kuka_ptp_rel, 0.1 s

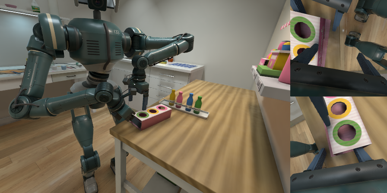R joints 25 24 -48 112 -124 74 -32, 364 25 17, 3 63 -77, 100 -3 2, 74. L joints 96 30 -113 129 -98 71 10, 297 84 66, -2 -1 -100, -100 -3 2, 110. Torso joints 358. Base. Camera 795 -276 351, -72 59 -37, 61 79 7

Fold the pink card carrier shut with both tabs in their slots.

R: PTP_REL {A1 0.97, A2 0.42, A3 0.24, A4 0.44, A5 1.98, A6 1.07, A7 -1.35}
R: GRIP(74.0)
L: PTP_REL {A1 0.48, A2 0.07, A3 0.43, A4 0.47, A5 0.50, A6 0.38, A7 0.27}
L: GRIP(70.0)
